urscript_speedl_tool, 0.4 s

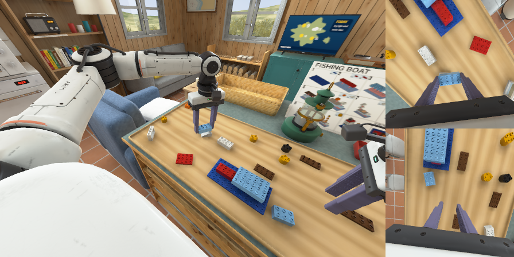R 362 353 131, -1 100 1, 64 0 77, 42. L 50 367 430, 0 100 1, -93 0 -37, 63. Base. Camera 432, 0 65 76, 100 0 0

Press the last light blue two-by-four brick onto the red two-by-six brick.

speedl(in_tool([-0.179, 0.084, 0.014, 0.00, 0.00, 0.00]), a=5) # right
rq_move(196) # right
speedl(in_tool([0.241, 0.007, -0.021, 0.00, 0.00, -0.61]), a=5) # left
rq_move(160) # left
set_base([0.000, 0.000, 0.000])
